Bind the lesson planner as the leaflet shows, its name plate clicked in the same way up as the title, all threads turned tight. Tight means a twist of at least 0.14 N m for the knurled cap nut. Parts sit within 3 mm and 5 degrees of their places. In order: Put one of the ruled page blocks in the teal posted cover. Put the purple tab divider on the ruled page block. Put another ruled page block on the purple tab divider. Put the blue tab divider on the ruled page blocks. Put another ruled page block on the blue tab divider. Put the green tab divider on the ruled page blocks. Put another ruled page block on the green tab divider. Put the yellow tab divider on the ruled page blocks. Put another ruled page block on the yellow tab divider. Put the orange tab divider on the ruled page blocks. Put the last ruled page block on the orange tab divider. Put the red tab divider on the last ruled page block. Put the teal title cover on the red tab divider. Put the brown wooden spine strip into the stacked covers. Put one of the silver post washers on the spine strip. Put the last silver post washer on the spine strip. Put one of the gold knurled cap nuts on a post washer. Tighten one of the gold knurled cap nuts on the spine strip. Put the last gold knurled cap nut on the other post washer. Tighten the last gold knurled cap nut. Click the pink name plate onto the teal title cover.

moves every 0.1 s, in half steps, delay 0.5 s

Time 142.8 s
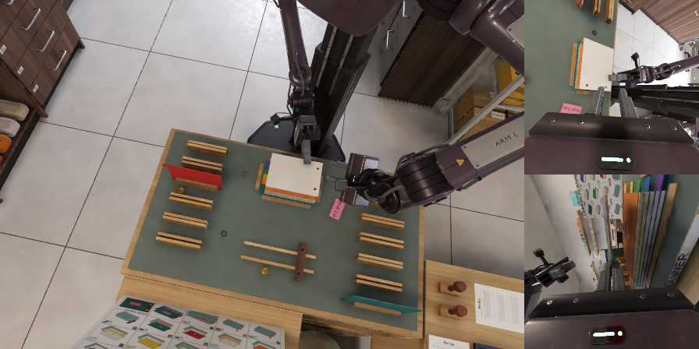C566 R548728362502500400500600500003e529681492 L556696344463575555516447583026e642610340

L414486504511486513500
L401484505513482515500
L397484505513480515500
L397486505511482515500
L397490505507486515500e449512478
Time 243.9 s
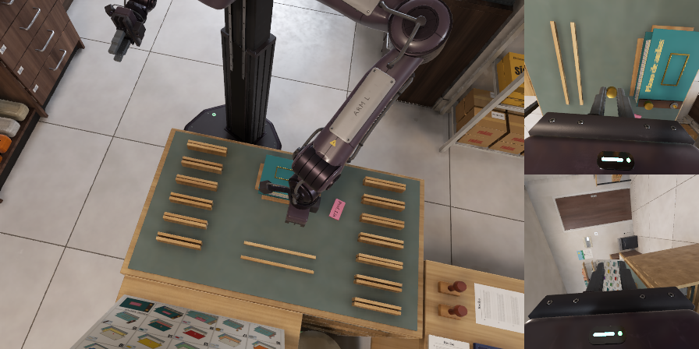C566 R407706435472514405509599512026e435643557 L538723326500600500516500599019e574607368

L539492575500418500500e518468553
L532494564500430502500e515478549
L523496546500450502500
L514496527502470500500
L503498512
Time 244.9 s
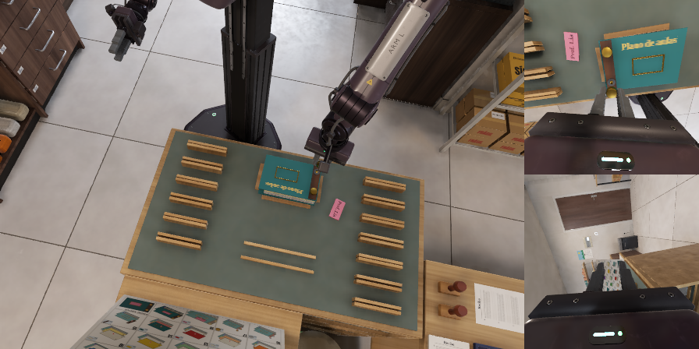C566 R407706435472514405509599512026e435643557 L556720359500600500409500541019e586590392

L498532498
L498532498
L498524500
L500514502
L500510502498500500500
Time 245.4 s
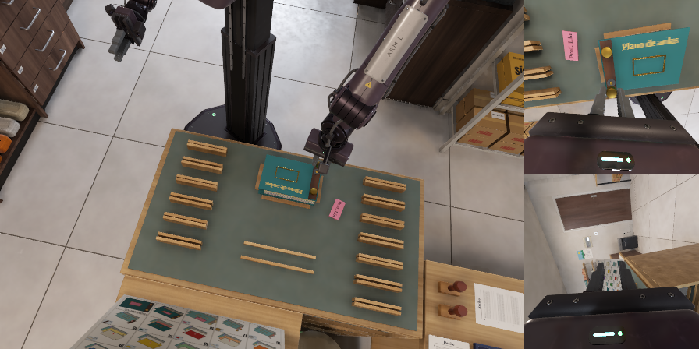C566 R407706435472514405509599512026e435643557 L556722359500600500409500542019e585591391

L500508502
L498506500
hold
hold
hold
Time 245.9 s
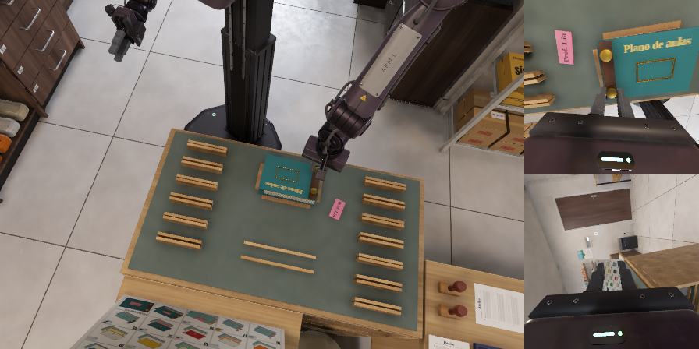C566 R407706435472514405509599512026e435643557 L556729359500600500409500542019e584595385

L500504502500506500500
L500504502500544500500
L500504502500586500500
L500504502500604498500e495498490
L500504502500608498500
L500504502500610500500
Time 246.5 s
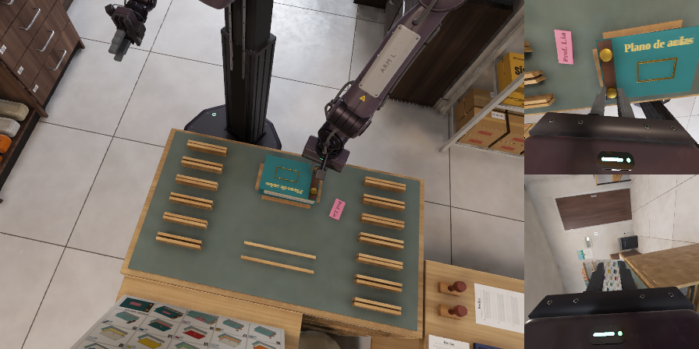C566 R407706435472514405509599512026e435643557 L556730358500600500410500543019e584596385

L500504502500610500500
L498504502500608500500
L498504502500608500500e496500494
L500504502500608500500
L500504502500608500500
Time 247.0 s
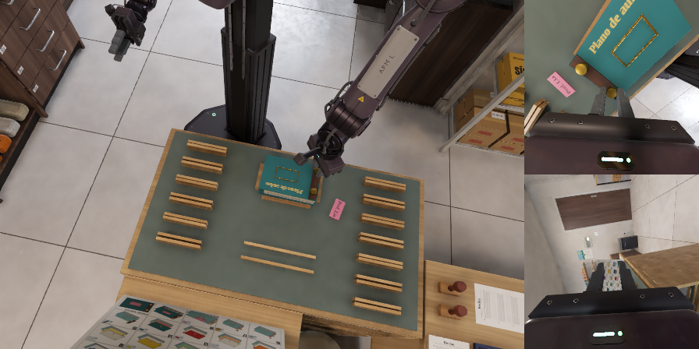C566 R407706435472514405509599512026e435643557 L556730358500600500480500598019e582594383

L500504502500608500500
L500504502500610500500
L500504502500610500500
L500504502500608500500e496500494
L500504502500608500500
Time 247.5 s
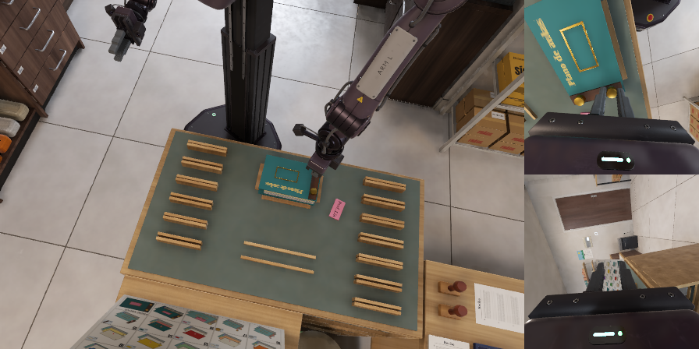C566 R407706435472514405509599512026e435643557 L556730358500600500572500569019e581592380

L500504502500608500500
L500504502500608500500
L500504502500608500500
L500504502500608500500
L500502502500608500500e496500494
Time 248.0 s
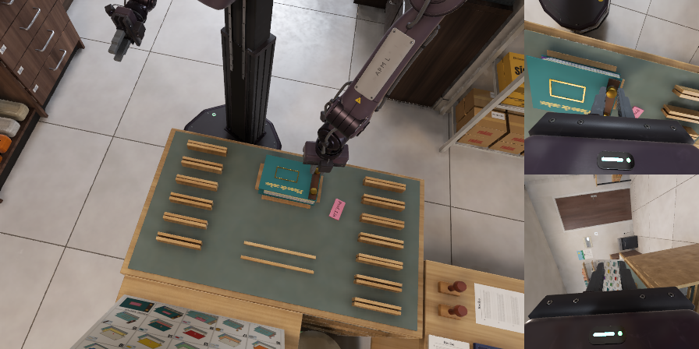C566 R407706435472514405509599512026e435643557 L556730358500600500597500474019e579591378

L500502502500608500500
L500504502500602500500
L500504502500564500500
L500502502500524500500
hold
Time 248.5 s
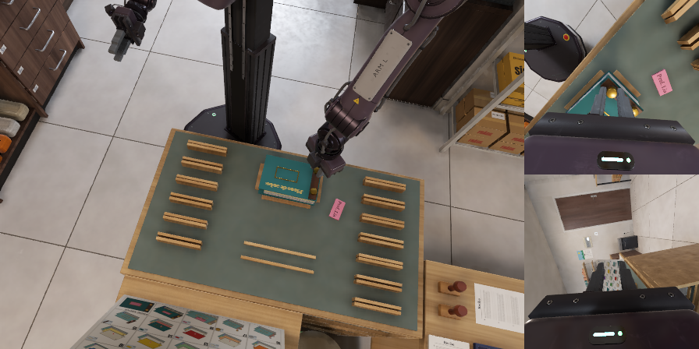C566 R407706435472514405509599512026e434643557 L555730358500600500529500404019e577590376

hold
L500504502500500500511
hold
hold
hold
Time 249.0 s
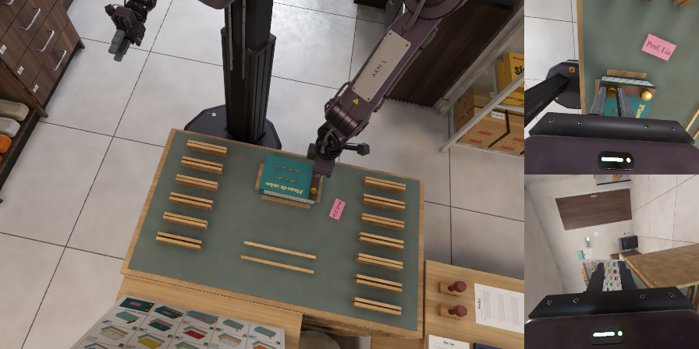C566 R407706435472514405509599512026e435643557 L555730358500600500481500402019e576589375

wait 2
L500496502498492500500
L500496502498456500500
L500498502500416500500
L498500502500398500500e509508511
L498500502500394500500
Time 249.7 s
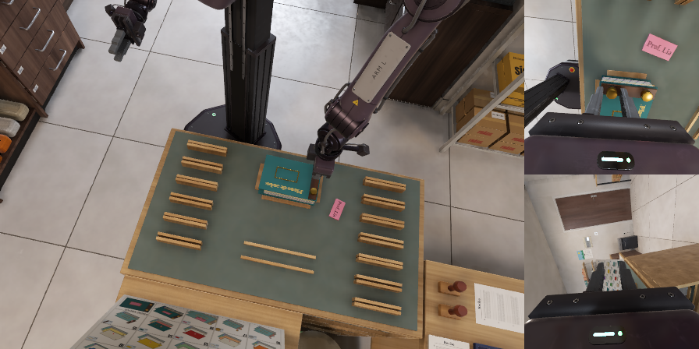C566 R407706435472514405509599512026e435643557 L556731358500600500481500402030e576590374

L500498502500394500500
L500498502500394500500
L498498502500394500500
L498498502500394500500
L500498502500394500500e509506511
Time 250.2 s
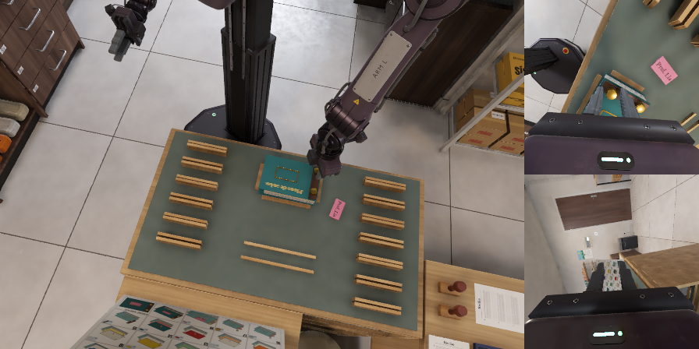C566 R407706435472514405509599512026e435643557 L555730358500600500543500410030e578591376

L500498502500394500500
L500500500500396500500
L500500502500396500500
L498498502500394500500
L498498502500394500500e509508513
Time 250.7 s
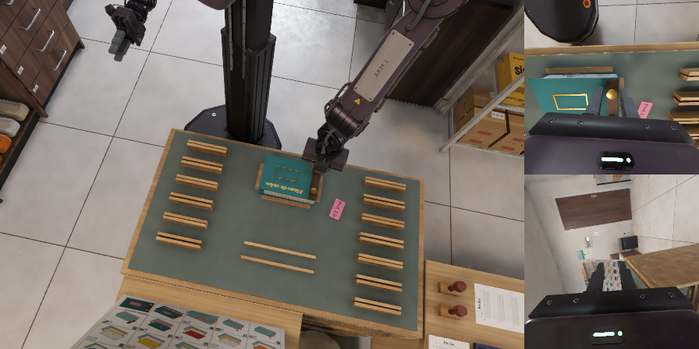C566 R407706435472514405509599512026e435643557 L555730358500600500598500478030e578591377

L498498502500394500500
L498498502500394500500
L500498504500396500500
L500500502500394500500
L498498500500394500500e507508511
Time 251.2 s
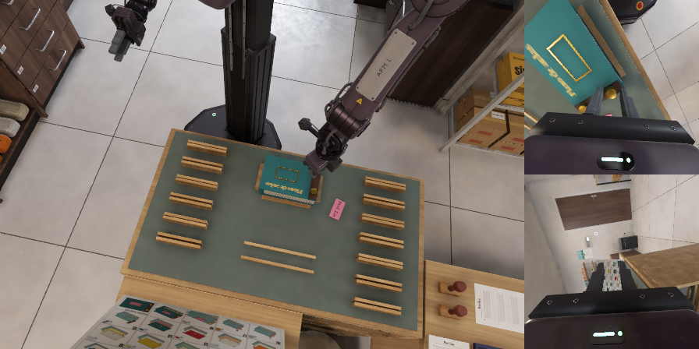C566 R407706435472514405509599512026e435643557 L556730358500600500563500577030e581593381

L500498502500394500500
L500498502500396500500
L500500502500394500500
L498500502500394500500e507510511
L498498502500394500500
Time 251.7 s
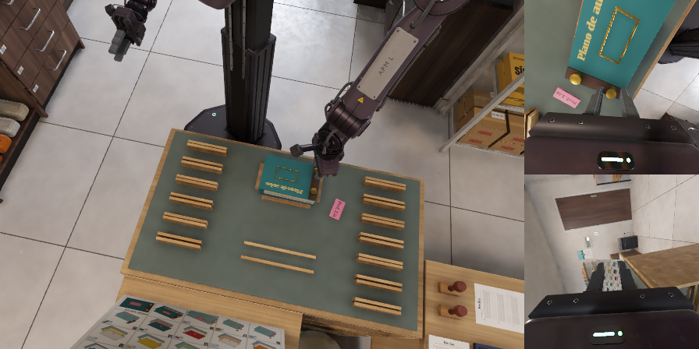C566 R407706435472514405509599512026e435643557 L556730358500600500468500595030e582595383

L498498502500394500500
L498498502500402500500e507510513
L500498502500440500500
hold
L500500504500498500500
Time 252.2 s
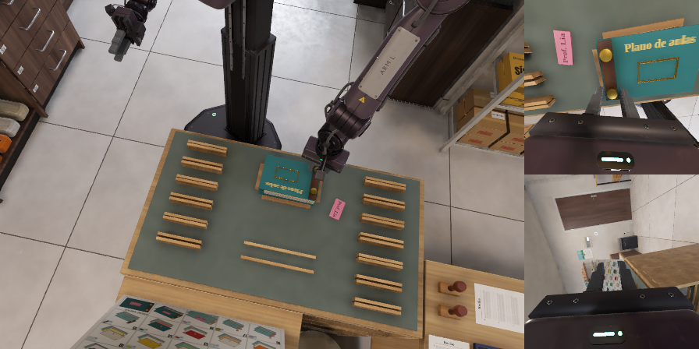C566 R407706435472514405509599512026e435643557 L556730358500600500403500524030e584597386

L498500502500500500470
hold
hold
L500498502
hold
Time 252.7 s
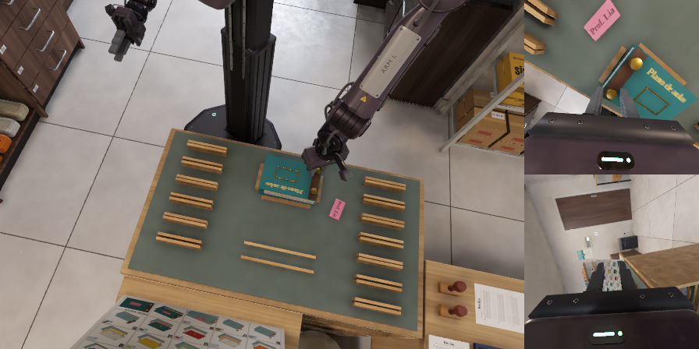C566 R407706435472514405509599512026e435643557 L556730358500600500405500468030e585598387

hold
L500498502500508500500
L500498502500546500500
L500498502500586500500
L500498502500604500500
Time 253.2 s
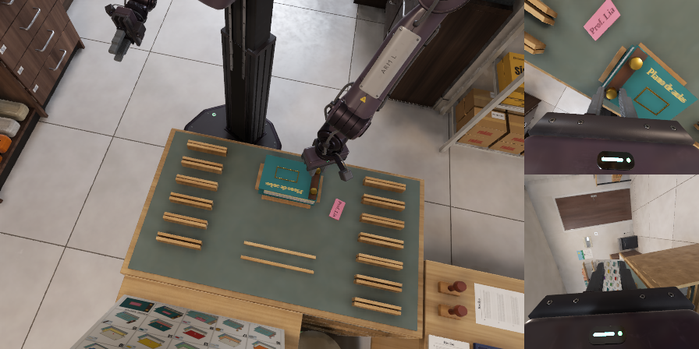C566 R407706435472514405509599512026e435643557 L556730358500600500405500468019e585598387

L500498502500608500500e495494492
L500498502500608500500
L500498502500608500500
L500498502500608500500
L500498502500608500500e496496494
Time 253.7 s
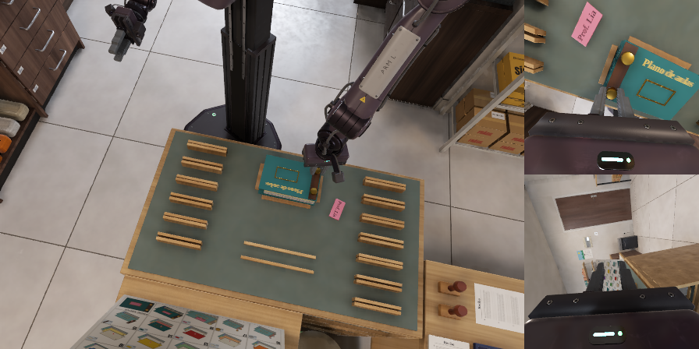C566 R407706435472514405509599512026e435643557 L556730358500600500401500511019e584596385

L500498502500608500500
L500498502500608500500
L500498502500608500500
L500498502500608500500
L500498502498608500500
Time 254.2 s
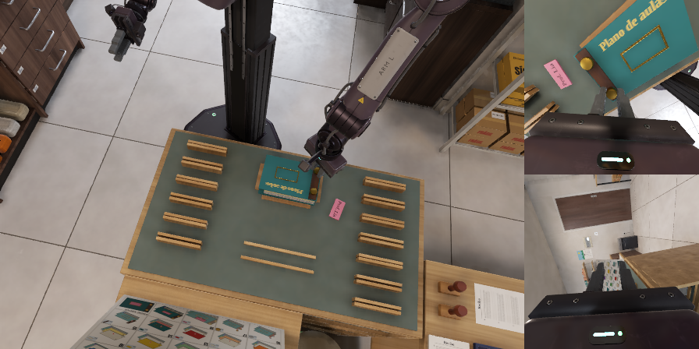C566 R407706435472514405509599512026e435643557 L556730358500600500458500591019e582595383

L500498502498608500500e496496496
L500498502500608500500
L500498502500608500500
L500498502498608500500
L500498502498608500500
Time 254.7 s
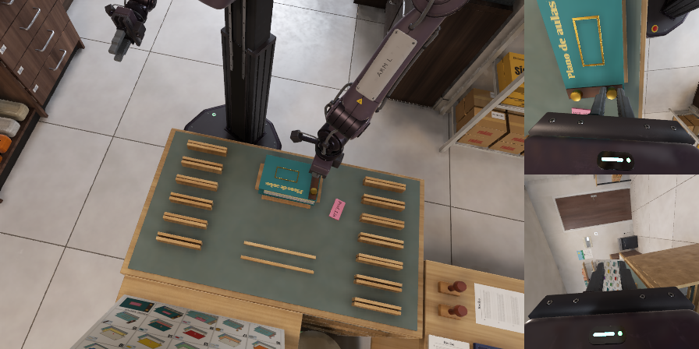C566 R407706435472514405509599512026e435643557 L556730358500600500548500588019e581593380

L500498502500608500500e496498496
L500498502500608498500
L500498502500608500500
L500498502500608500500
L500498502500608500500
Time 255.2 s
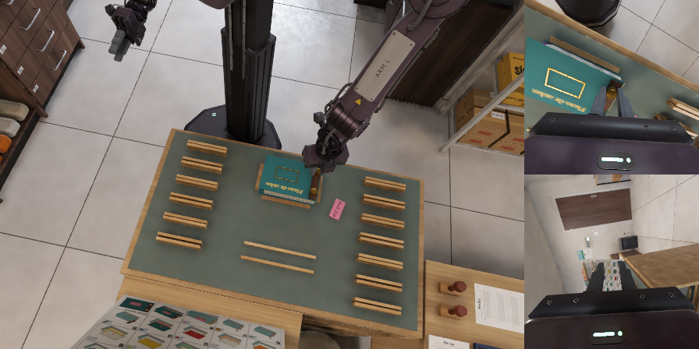C566 R407706435472514405509599512026e435643557 L556731358500600500600500495019e579591377

L500498502500608500500e496498496
L500498502500608500500
L500498502500602500500
L500498502500562500500
L500498502500522500500
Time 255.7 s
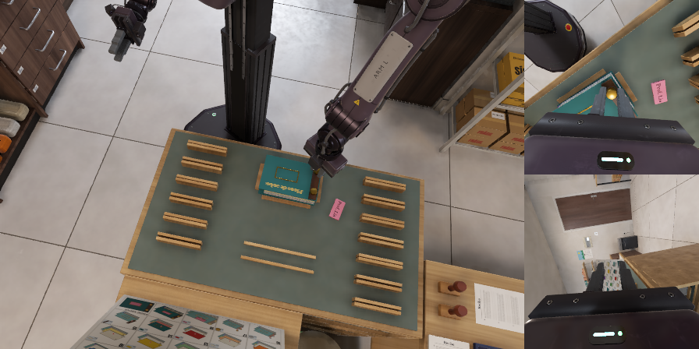C566 R407706435472514405509599512026e435643557 L556731358500600500556500417019e577591376

hold
hold
L500498502498498500511
hold
L500498502500500500500
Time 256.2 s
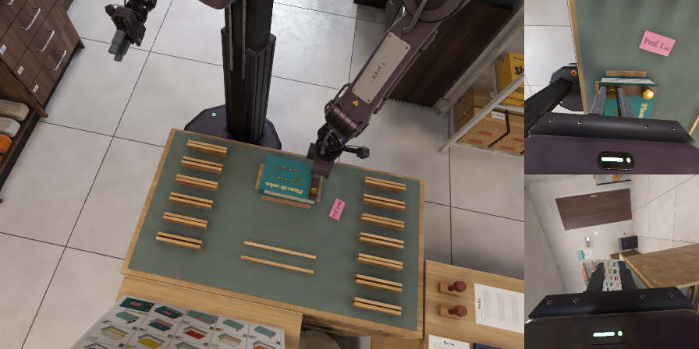C566 R407706435472514405509599512026e435643557 L556731358500600500471500404019e576590374

hold
hold
hold
L498498502500492500500
L498498502500454500500
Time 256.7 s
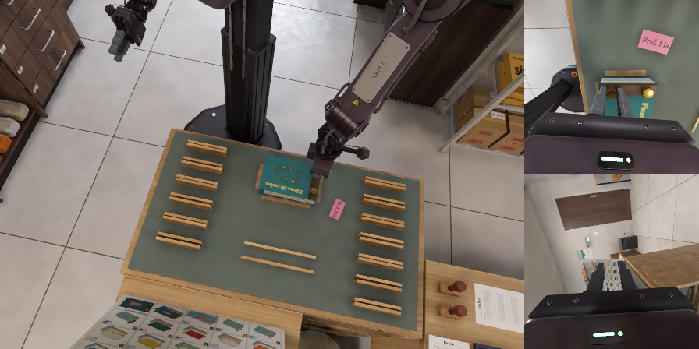C566 R407706435472514405509599512026e435643557 L556731358500600500470500405019e576590374

L498498502500414500500
L500498502500396500500e509506511
L500500502500392500500
L498500502500392500500
L498498502500392500500
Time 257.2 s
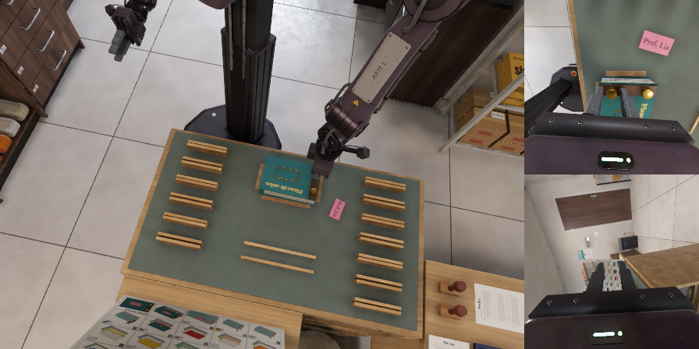C566 R407706435472514405509599512026e435643557 L556730358500600500477500403030e576590374

L500498502500392500500
L500498502500392500500e507506511
L498498502500392498500
L498498502500392498500
L500498502498392500500
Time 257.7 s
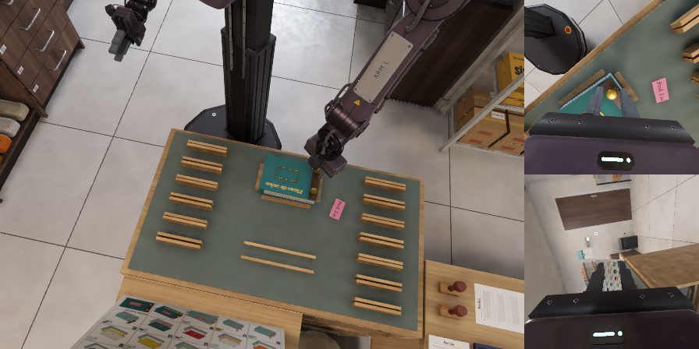C566 R407706435472514405509599512026e435643557 L556731358500600500568500427030e578591376

L500498502498392500500
L498498502500392500500e509508513
L498500502500392500500
L500500502500392500500
L500498502500392500500
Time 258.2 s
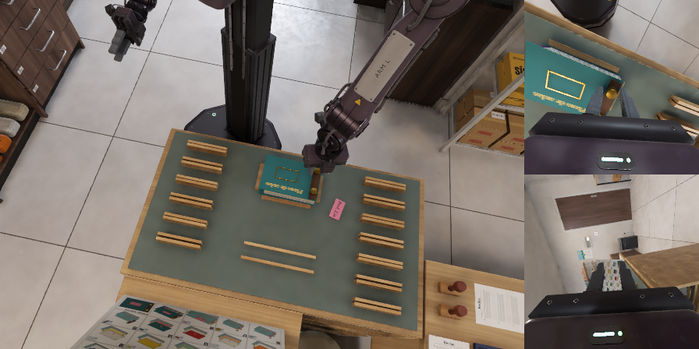C566 R407706435472514405509599512026e435643557 L556730358500600500598500521030e579592378

L500498502500392500500
L498498502500392500500e509508513
L498498502500392500500
L500498502500392500500
L500498502500392500500
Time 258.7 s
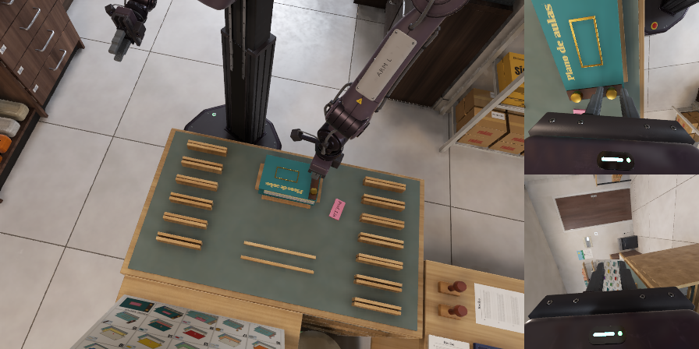C566 R407706435472514405509599512026e435643557 L556731358500600500523500597030e581594381

L498498502500392500500
L498498502500392500500e509512515
L500500502500392500500
L498500500498392500500
L500498502500400500500
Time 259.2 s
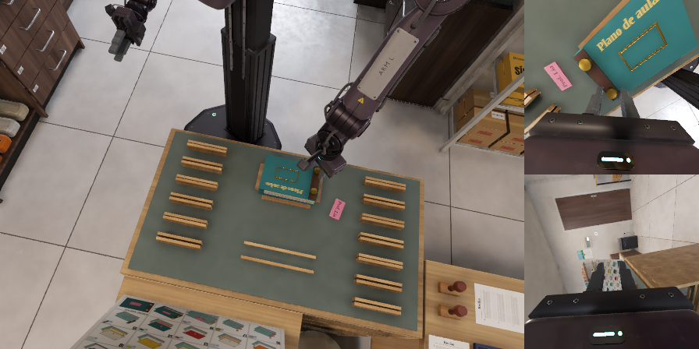C566 R407706435472514405509599512026e435643557 L556730358500600500436500577030e583595383

L498498502500438500500
L498498502500478500500
hold
L500498502500500500470
hold
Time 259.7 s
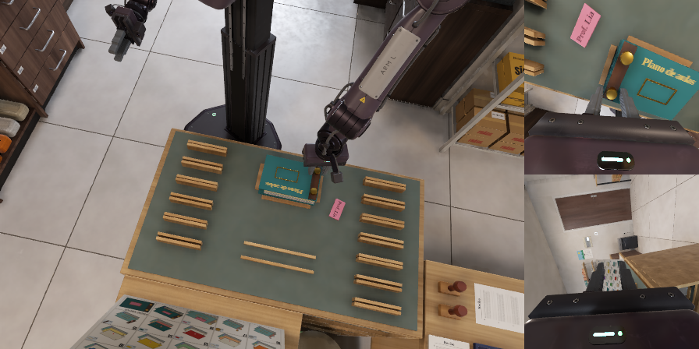C566 R407706435472514405509599512026e435643557 L556731358500600500403500477030e585598387

hold
hold
hold
hold
L498500502500508500500
L498500502500546500500
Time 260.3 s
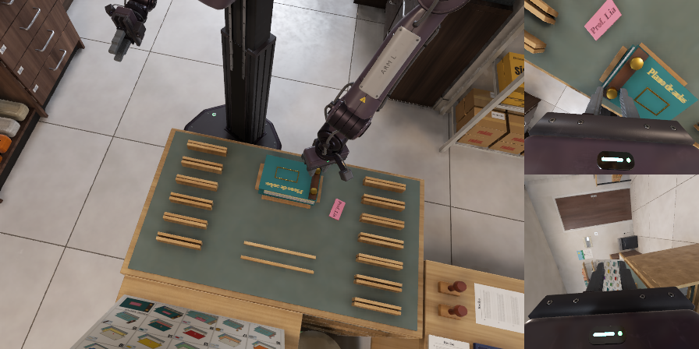C566 R407706435472514405509599512026e435643557 L556730358500600500406500467028e585598387

L498500502500586500500
L498500502500604500500e496494494
L498498502500608500500
L498498502500610500500
L498500502500608500500
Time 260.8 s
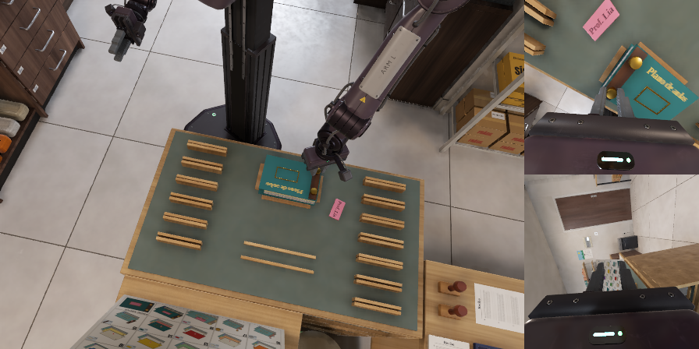C566 R407706435472514405509599512026e435643557 L556730358500600500404500474018e585598387

L498500502500608500500
L498500502500608500500e496496494
L498500502500608500500
L498498502500608500500
L498498502500608500500
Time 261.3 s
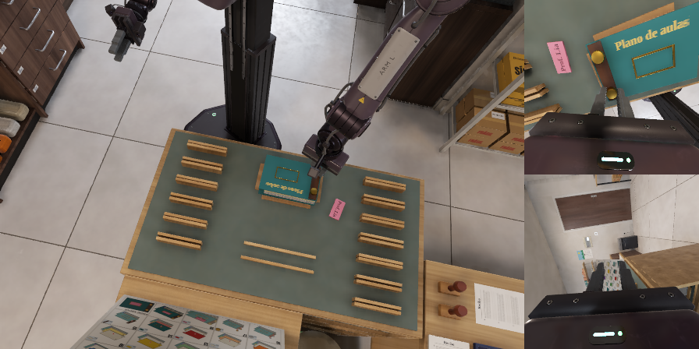C566 R407706435472514405509599512026e435643557 L556731358500600500432500574018e583595383

L498500502500608500500
L498500502500608500500e496498494
L498500502500608500500
L498498502500608500500
L498498502500608500500
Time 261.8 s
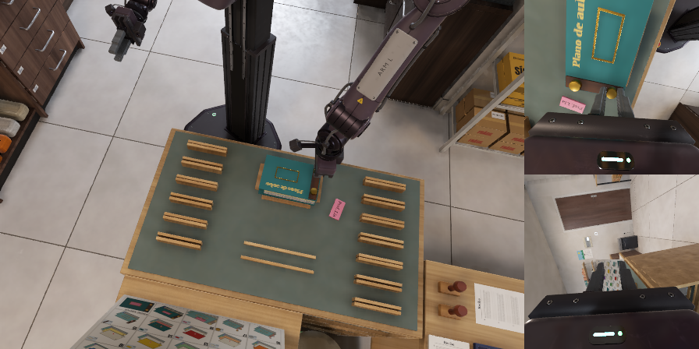C566 R407706435472514405509599512026e435643557 L556731358500600500518500598018e581594381

L498498502500608500500
L498498502500608500500
L500500502500608500500e496498494
L500500502500608500500
L500498502500608500500
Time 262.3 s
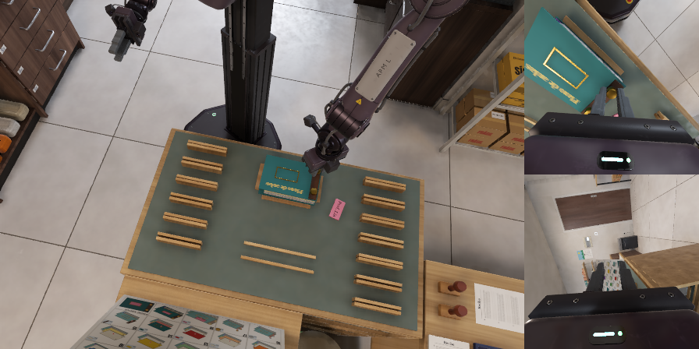C566 R407706435472514405509599512026e435643557 L556731358500600500597500526018e579592378

L500498502500608500500
L500498502500608500500e496498496
L500498502500608500500
L500500502498608500500
L500498502500602500500
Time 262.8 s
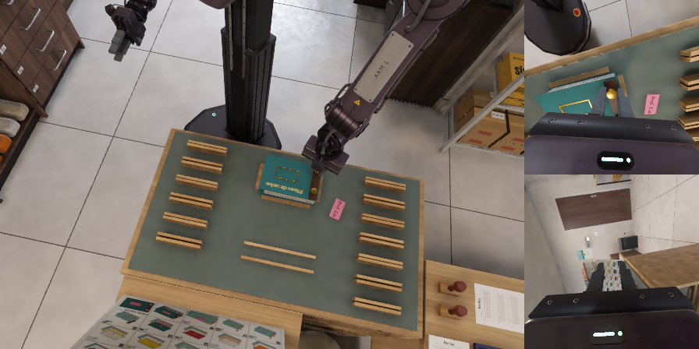C566 R407706435472514405509599512026e435643557 L556731358500600500579500438018e578591377

L500498502500562500500
L500498502500522500500
hold
hold
L500498502500500500512
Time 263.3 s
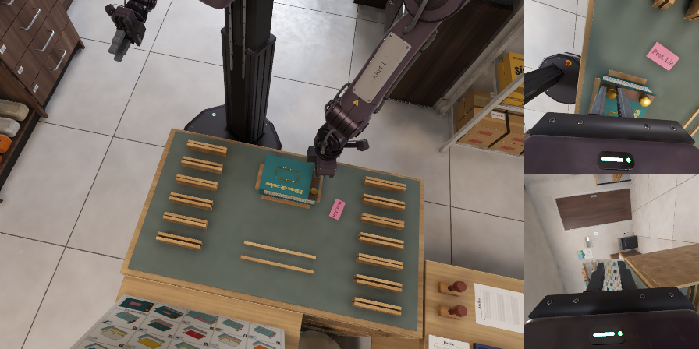C566 R407706435472514405509599512026e435643557 L556731358500600500488500401018e576590375

hold
hold
hold
L500500502500492500500
L498500502500454500500
L498498502500412500500
